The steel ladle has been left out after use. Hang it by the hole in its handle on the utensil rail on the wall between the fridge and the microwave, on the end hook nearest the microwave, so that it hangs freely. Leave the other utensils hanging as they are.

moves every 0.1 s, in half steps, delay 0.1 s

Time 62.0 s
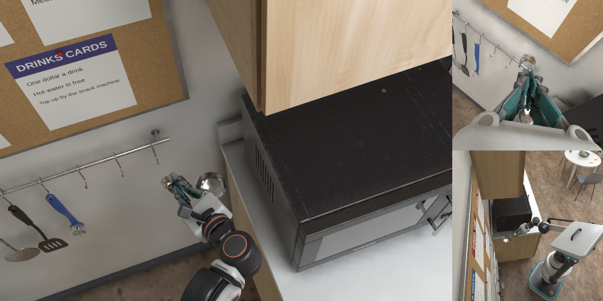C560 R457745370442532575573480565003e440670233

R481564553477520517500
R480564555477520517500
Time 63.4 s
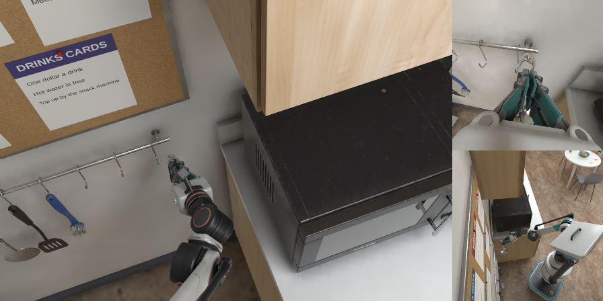C560 R450775395456545578589518541003e453671265

R501496496
hold
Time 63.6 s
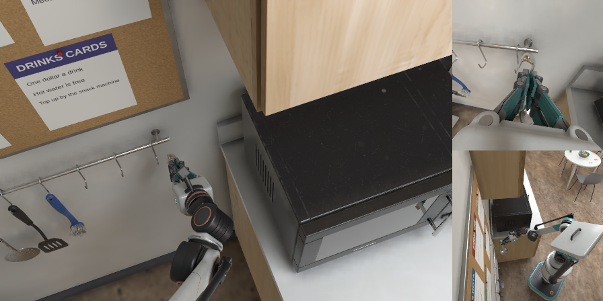C560 R450775395455545577589519541003e453671265

R504496496
R505496494
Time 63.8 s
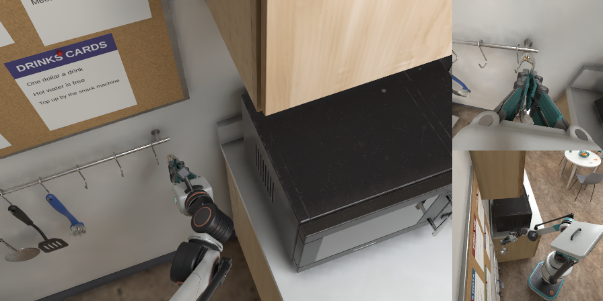C560 R450775395455545578589518541003e453671265

hold
hold
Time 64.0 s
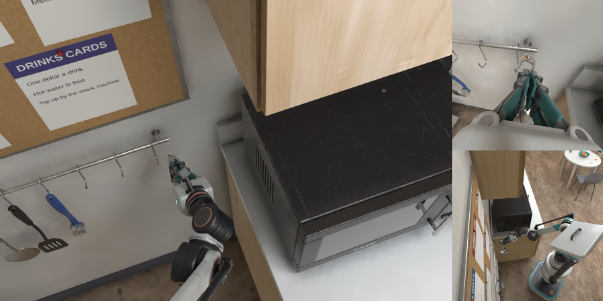C560 R451775395455545577589518541003e453671264

R498498496
R487512493
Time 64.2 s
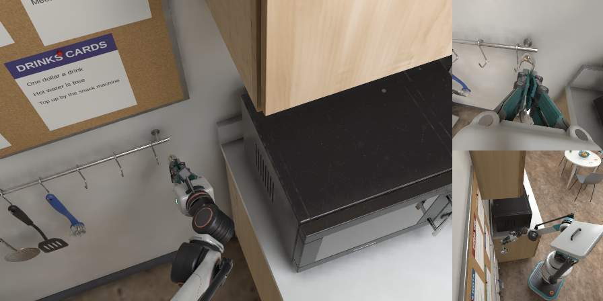C560 R451775394455545578589518541003e453671264

R476526491
R471534493
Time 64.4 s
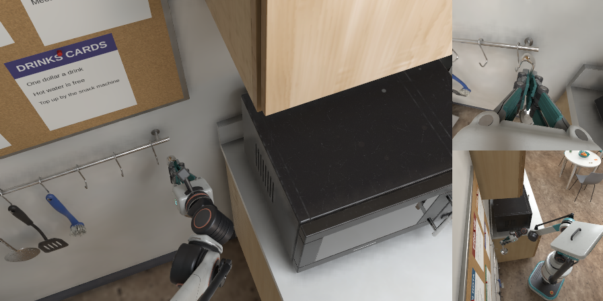C560 R449776394455545578589518541003e453671265

R470536497497500500500
R473534508
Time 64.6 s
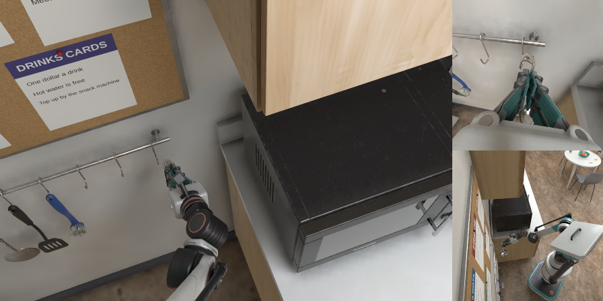C560 R446781394456544578589518541003e454672269

R477528514
R482518519
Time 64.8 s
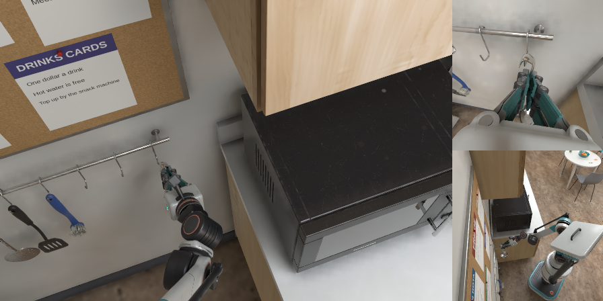C560 R443785395456545577590519540003e454673274

R485510522
R487506523
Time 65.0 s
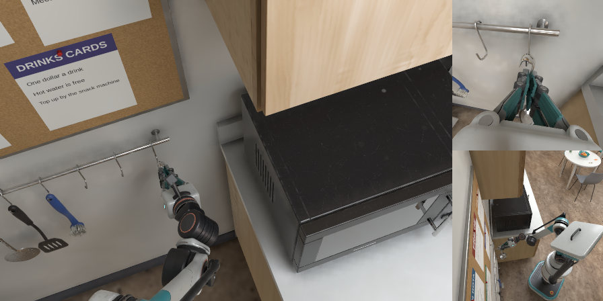C560 R440788397456545577590519540003e454675278

R490504523
R492506520
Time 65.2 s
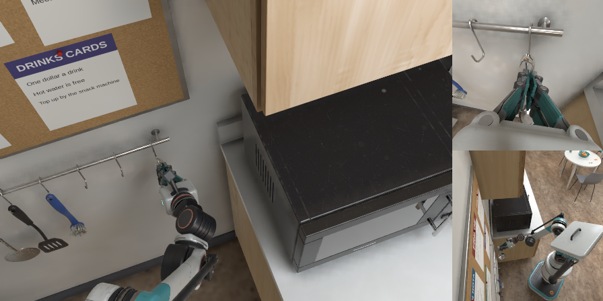C560 R439789400456546577589519540003e454676280

R494508516
R498510509
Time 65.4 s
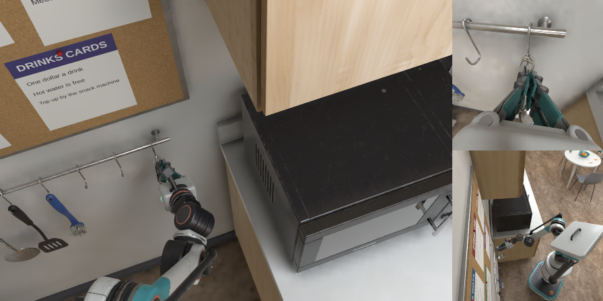C560 R438790403455545577589519540003e454677283

R500514503
R501514499
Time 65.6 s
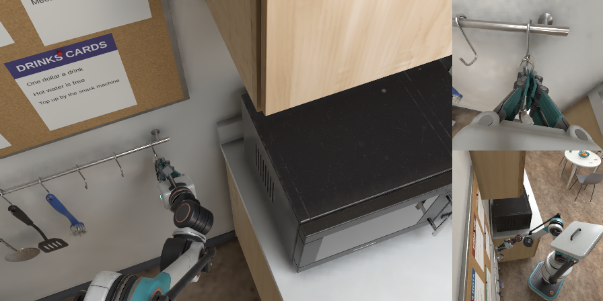C560 R437791404456545577589519540003e454678285

R501512496
R501508496
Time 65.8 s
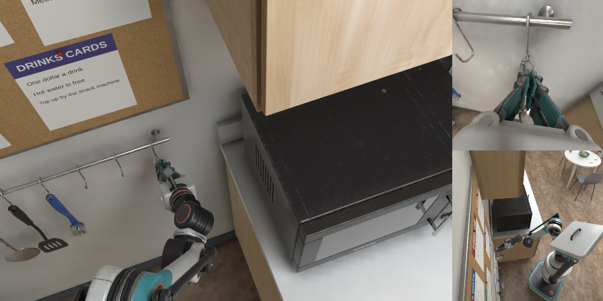C560 R437793404456545577589519540003e454679288

R501506496
hold
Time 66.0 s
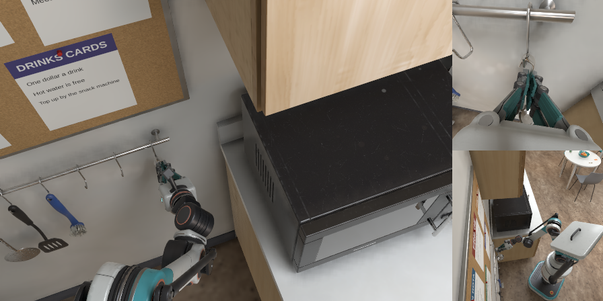C560 R437795404456545577589519540003e454679289

hold
hold
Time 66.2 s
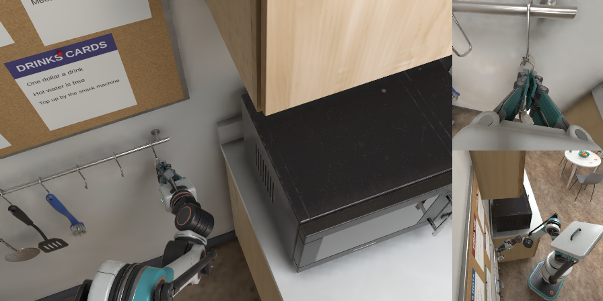C560 R437796404456545577589519540003e455680290

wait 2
R501496499
hold
R501498499
hold
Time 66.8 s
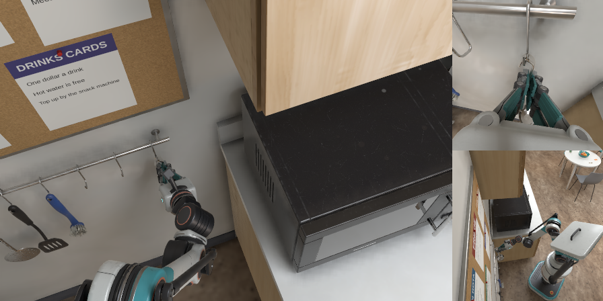C560 R437796404456545577589519540003e455680290

hold
R500496497501500501530
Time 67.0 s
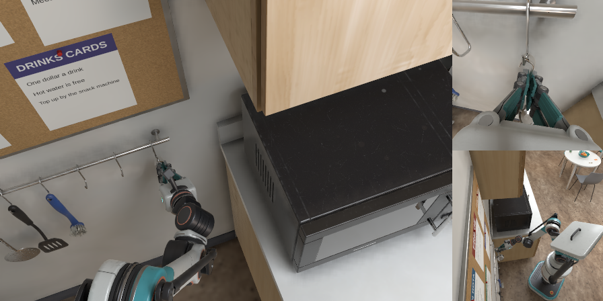C560 R437796404456545577589519540003e455680290

hold
hold
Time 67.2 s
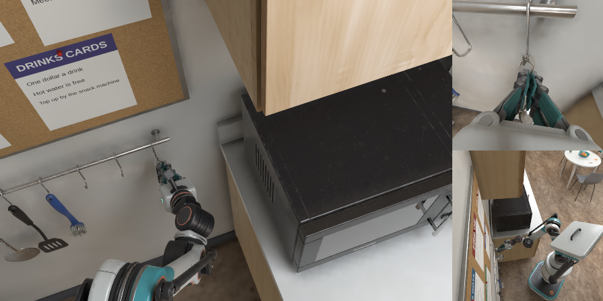C560 R437796404455545577589519541003e455680290

hold
hold
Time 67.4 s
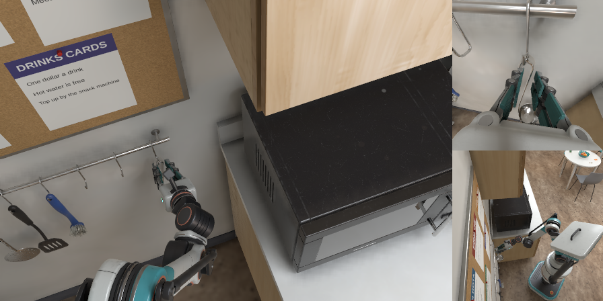C560 R437796404455545577589519541035e455680290

hold
R504496496
